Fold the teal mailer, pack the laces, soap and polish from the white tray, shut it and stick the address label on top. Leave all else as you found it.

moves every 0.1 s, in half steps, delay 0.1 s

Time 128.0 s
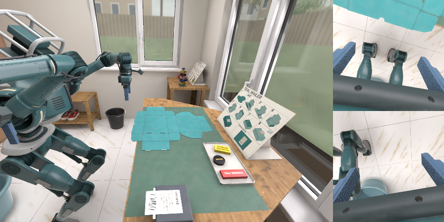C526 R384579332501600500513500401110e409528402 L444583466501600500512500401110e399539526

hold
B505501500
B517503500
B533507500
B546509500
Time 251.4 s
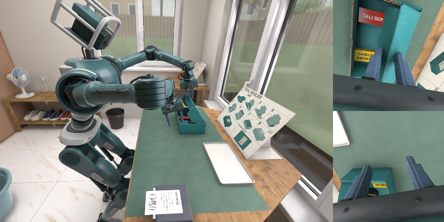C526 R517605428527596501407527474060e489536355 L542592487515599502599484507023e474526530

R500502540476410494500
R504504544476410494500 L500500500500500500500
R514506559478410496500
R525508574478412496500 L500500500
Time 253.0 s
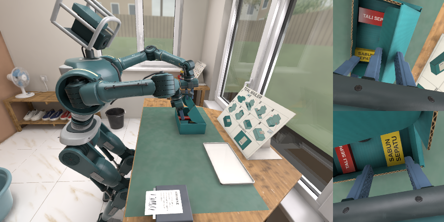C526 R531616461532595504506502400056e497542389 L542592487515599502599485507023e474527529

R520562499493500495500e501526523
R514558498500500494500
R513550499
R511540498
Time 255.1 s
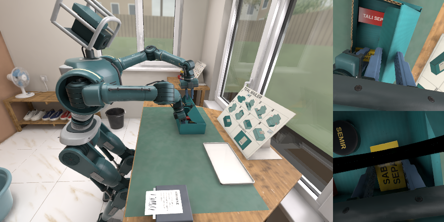C526 R536632460535594502506500400045e498551393 L542592487515599502599485507023e474526529

hold
R500500500500498500508
R503500500500498497500
R506498500502500493500
R511496501502500487500
R515496502501500483500
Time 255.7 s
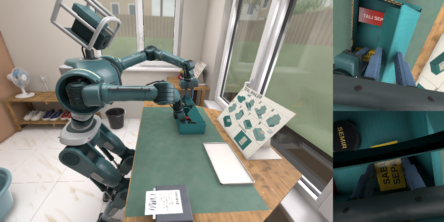C526 R536632461538592503507500400046e498550393 L542592487515599502599485507023e474526529

R515498502501500483500
R517500501501500483500
R516500500501500486508
R511500501501500492510
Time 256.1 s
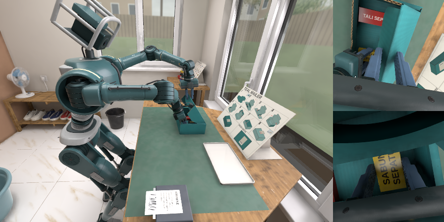C526 R540631461549587504507500400046e497550393 L542592487515599502599485507023e474526529

hold
R501502502
hold
R500498500
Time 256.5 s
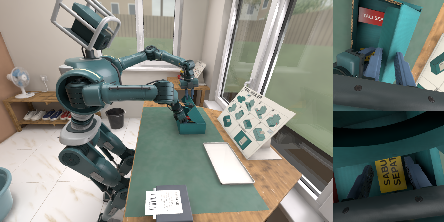C526 R541631461551586504507500400056e497550394 L542592487515599502599485507023e474526529

R492486499499500498500
R482470500
R471452504
R464440505500500500497
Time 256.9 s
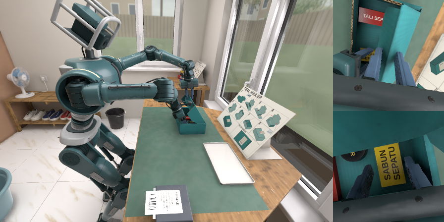C526 R537626461552586503507500400056e497546393 L542592487515599502599485507023e474526529

R457430511
R455432518500500503497
R460450551502498506500
R472478583502498509500
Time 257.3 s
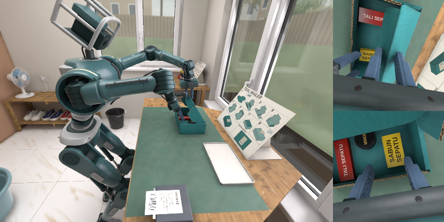C526 R528612466550586505507501400053e496538394 L542592487515599502599485507023e474527529

R482498598504496510500
R488500596502496509500
R498498579502498506500
R504498563
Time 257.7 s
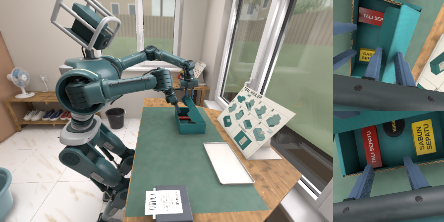C526 R525612486544589507509503400053e494542410 L542592487515599502599485507023e474526529

R506498534
R503500513
hold
hold
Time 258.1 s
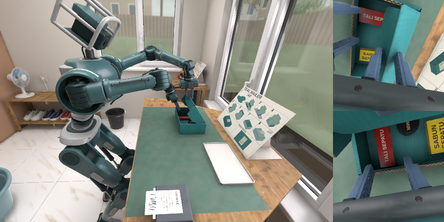C526 R526611490544589507509503400053e492543415 L542592487515599502599485507023e474526529

R509524513495504507500
R518548527492508512500
R520558523494506511500
R524556509
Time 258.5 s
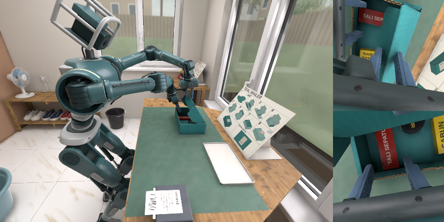C526 R529619494539592502505500400053e489551422 L542592487515599502599485507023e474526529

R523554502
R520552501
R515538502
R513526499
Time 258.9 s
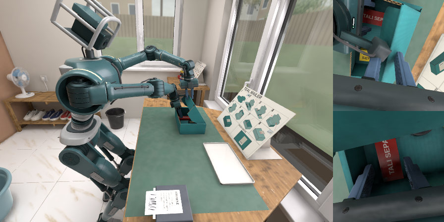C526 R533630494539592502505500400053e487558426 L542592487515599502599485507023e474526529

R508516501
R506510500
hold
hold
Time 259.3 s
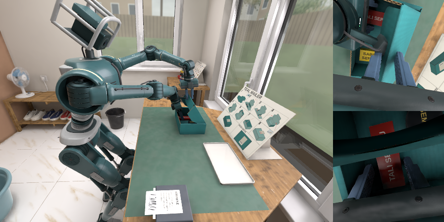C526 R534632494539592502505500400053e486560427 L542592487515599502599485507023e474526529

R500500500500500500484
hold
hold
hold
hold
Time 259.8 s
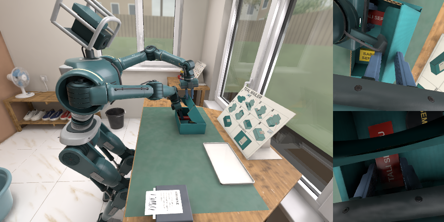C526 R534632494539592502505500400039e486560427 L542592487515599502599485507023e474526529

hold
R503500500500500497500
R507498499500500494500
R513496499501500489500
R514496501501500486500
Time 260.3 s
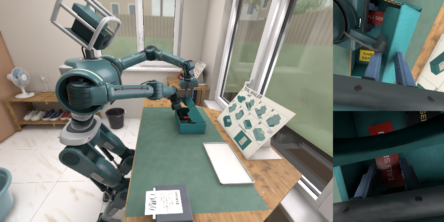C526 R536632494543590502505500400039e487559426 L542592487515599502599485507023e474526529

R513498502501498486500
R514500501501500486500
R513500499501500489500
R508500501502500493511
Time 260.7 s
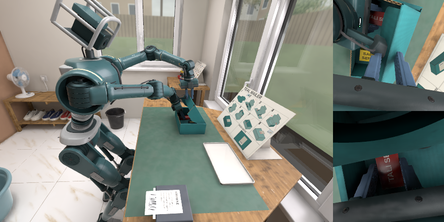C526 R538631495550586503505500400039e487559426 L542592487515599502599485507023e474526529

R507500499
hold
hold
R498498501
R490486501499500498500
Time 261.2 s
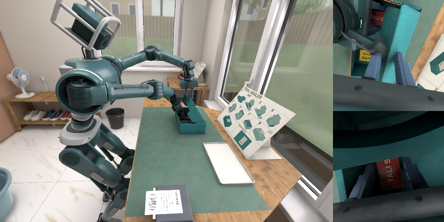C526 R539631495552585503506501400050e487559426 L542592487515599502599485507023e474526529

R480470499
R470452497500500497500
R462438493
R449426473
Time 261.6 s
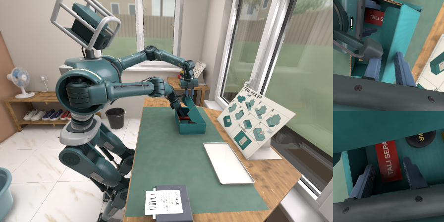C526 R534624494554584503506500400050e489551423 L542592487515599502599485507023e474526529

R438418445
R445436407
R458462380
R476478367
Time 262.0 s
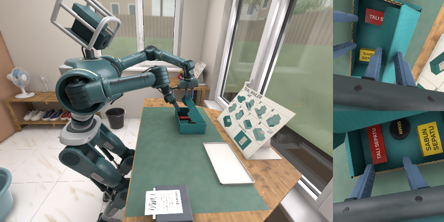C526 R523609480554584504506501400050e494536405 L542592487515599502599485507023e474527529

R488482365503500503500
R496482365505500503500e493466365
R501480364504502502500
R500480367504502502500
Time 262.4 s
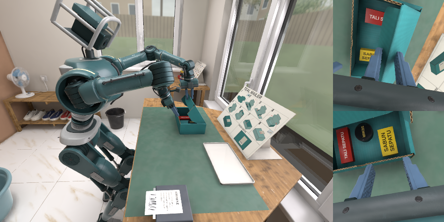C526 R521605452553584506506504400050e493528376 L542592487515599502599485507023e474526529

R500482370504500502500
R500486388504500502500
R500490418
R502494456
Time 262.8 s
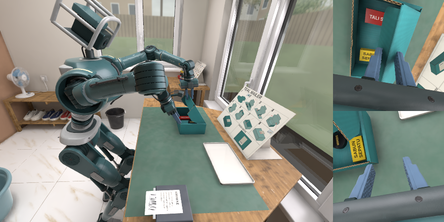C526 R521601427553584509506507400050e485528351 L542592487515599502599485507023e474526529

R501498486
hold
hold
L496506501502500493500
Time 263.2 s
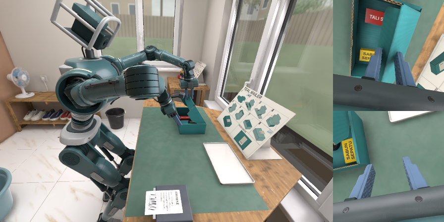C526 R521601424553585509506507400050e484528349 L542592487515599502599485507023e474526529

R502502499501500502500 L487512501502500485500
L480522501502500475500
R500500500 L476528500501500467500
L473534500502500463500
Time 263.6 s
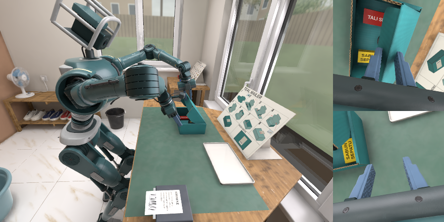C526 R521601423552585509506507400050e483528349 L539595487529596504595471506023e470523535

L472540501503500460500
L473544500501500459500e491516526
L477544498501500459500e500536527
L483538499501500465500
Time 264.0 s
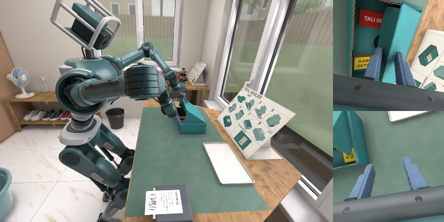C526 R521601423552585509506507400050e483528349 L534603486556583505583444506023e468526541

L489530499501500470500
L494522500500500479500
L497516500501500486500
hold
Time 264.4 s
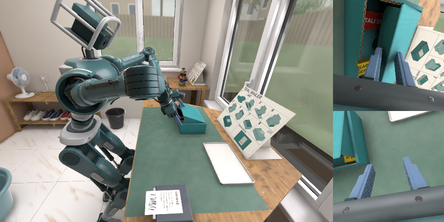C526 R521601424552585509506507400050e483528349 L531609486571570506570429505023e469532542

hold
hold
L494506500499502517519
L486510499496504535533e492496509
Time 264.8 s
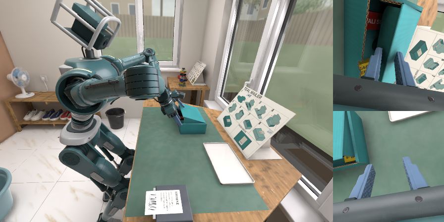C526 R521601424552585509506507400050e483528349 L531610486571570506570429505024e469531542

L482506500496504541500e492496509
L482506500497502540532
L480504499498500537500
L479508497498500534524
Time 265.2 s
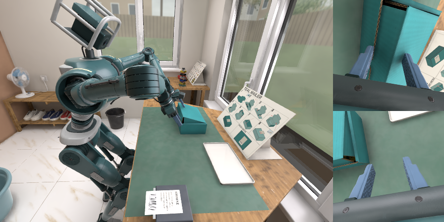C526 R521601424552585509506507400050e484528349 L527612486548588503587452505060e468530543

L479514497498500525500
L482522497499500517500
L486530499499500511500
L492532499501500507500
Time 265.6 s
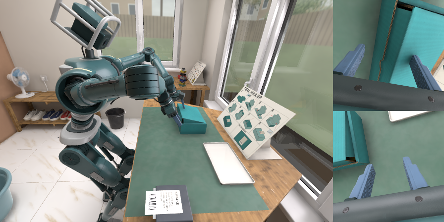C526 R521601424552585509506507400050e484528349 L523615485533594502594467506080e469532542

L494536500
L498536501
L500526500498500501497
L500512500
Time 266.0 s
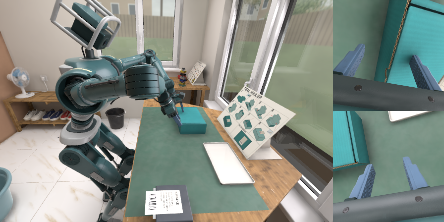C526 R521601424552585509506507400050e484528349 L523621485532595502595468505080e471535541

L498510501500500503500
hold
hold
hold
